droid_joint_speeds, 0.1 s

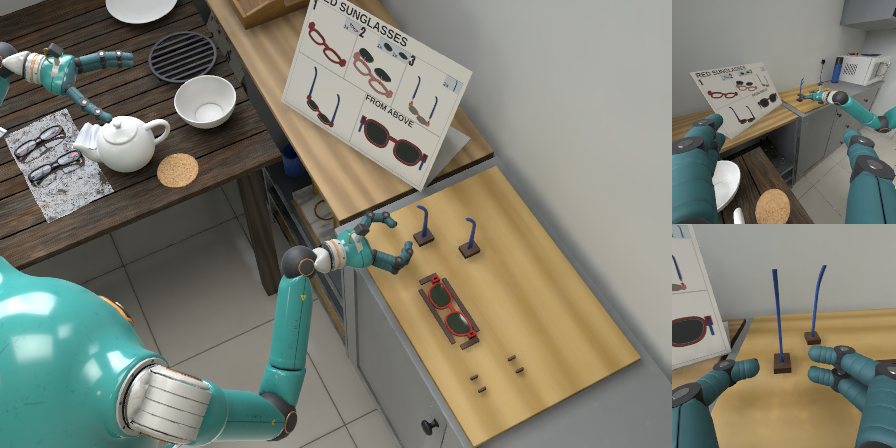R joints 43 18 -2 110 -36 -71 135, 639 -348 877, 81 -53 -24, -55 -84 0, 47, tips 0 -33 129, 12 31 131, -12 31 130. L joints 46 62 18 97 -60 73 -137, 541 274 1068, 38 -90 -20, -93 -37 -5, 126, tips 0 75 145, 12 -74 147, -12 -74 147. Torso joints 390. Base. Camera -131 -727 2322, 43 30 -85, 53 -85 -3

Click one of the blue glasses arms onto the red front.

[-0.02, 0.00, -0.01, -0.15, -0.04, 0.13, 0.11, 0.63, 0.000, 0.000, 0.000, 0.000, 0.000, 0.000, 0.000, 0.000, 0.000, -0.01, -0.01, 0.00, 0.00, 0.00, 0.00, -0.01, 0.00, 0.000, 0.000, 0.000, 0.000, 0.000, 0.000, 0.000, 0.000, 0.000, 0.003, 0.000, 0.000, 0.00]
